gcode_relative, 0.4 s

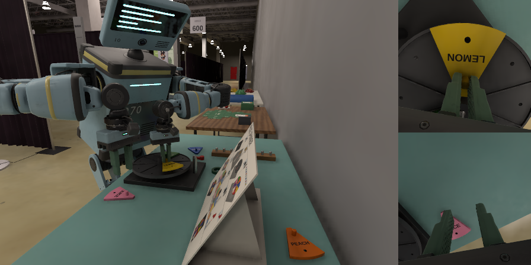R 392 -307 167, 0 0 -100, 9 -100 0, 32. L 309 -53 89, 5 -2 -100, -51 -86 -1, 11. Base. Camera 914 -635 433, -58 77 -27, 80 60 0

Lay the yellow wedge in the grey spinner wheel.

T2 G91 G1 X-0.7 Y0.8 Z-9.3 A0.0 B0.0 C0.0 S0.1
